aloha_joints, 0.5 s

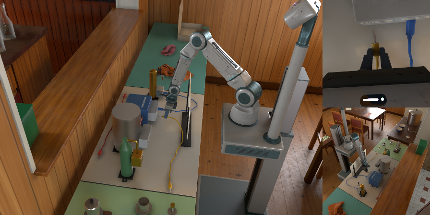R joints 27 50 7 117 -25 3 1, 509 -157 819, 20 0 -98, 0 -100 0, 16. Torso joints 600. Base. Camera 332 1399 2045, 11 -80 -60, -99 -15 3
[0.476, 0.869, 0.127, 2.040, -0.428, 0.052, 0.022, 0.15, 0.600, 0.000, 0.000, 0.000]

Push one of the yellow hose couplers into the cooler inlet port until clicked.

[0.490, 0.887, 0.143, 1.997, -0.434, 0.081, 0.013, 0.00, 0.600, 0.000, 0.000, 0.000]
